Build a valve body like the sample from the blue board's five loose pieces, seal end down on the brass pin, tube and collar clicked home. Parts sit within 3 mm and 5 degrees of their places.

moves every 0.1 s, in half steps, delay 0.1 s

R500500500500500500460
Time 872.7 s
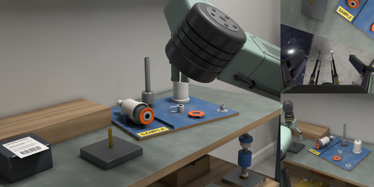C514 R527542464500600500550500587120e519510379

R502502507500500500460
R509504517500502500460
R518506535500506500460
R529512556500510500460
R539516577500514500460
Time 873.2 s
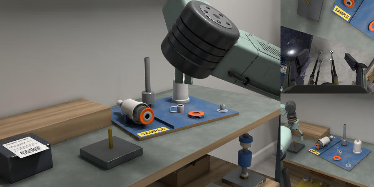C514 R530543470500600500552500585096e518509383

R543518588500516500460
R544520589500514500460e488482590
R546522590502514501465e492484593
R548522591503516500500e497490597
R548522591501516498500
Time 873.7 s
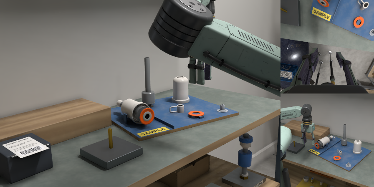C514 R541548494499600499564501577051e513505407

R548524591501516498500
R546528590503516500500e498534608
R544530586502514501500e501542605
R544534589502514501500e514526598
R544536589503516500500
